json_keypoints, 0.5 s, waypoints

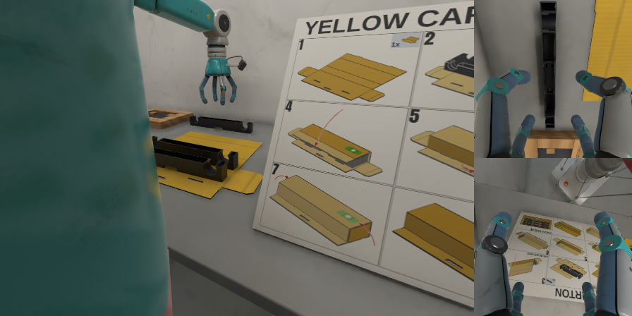R 383 -14 327, 0 0 -100, 0 100 0, 126, tips 0 -73 123, 72 0 123, 0 72 123, -72 0 123. L 406 685 105, -1 -1 -100, -18 -98 1, 79, tips 0 46 123, 46 0 123, 0 -46 123, -46 0 123. Base. Head 60 26. Camera 124 80 202, 45 78 -43, 86 -51 0
{"right": {"points": [383.0, -14.0, 447.0, 382.8, -87.0, 326.9, 382.8, 59.1, 327.0], "thumb": [0.0, -72.6, 123.2], "index": [72.4, 0.0, 123.3], "middle": [0.0, 72.4, 123.3], "ring": [-72.4, 0.0, 123.3]}, "left": {"points": [407.2, 686.5, 225.1, 397.2, 636.6, 105.7, 415.2, 734.1, 104.6], "thumb": [0.0, 46.4, 123.2], "index": [45.9, 0.0, 123.4], "middle": [0.0, -46.1, 123.2], "ring": [-46.1, 0.0, 122.9]}, "base": [0.0, 0.0, 0.000], "head": [1.041, 0.449]}

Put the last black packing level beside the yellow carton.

{"right": {"points": [382.5, -14.1, 447.1, 382.4, -87.1, 327.1, 382.4, 59.0, 327.1]}, "left": {"points": [412.4, 690.5, 225.4, 402.6, 641.4, 105.4, 420.8, 739.7, 105.3], "thumb": [0.0, 46.6, 123.2], "index": [46.0, 0.0, 123.4], "middle": [0.0, -46.4, 123.2], "ring": [-46.4, 0.0, 122.9]}}
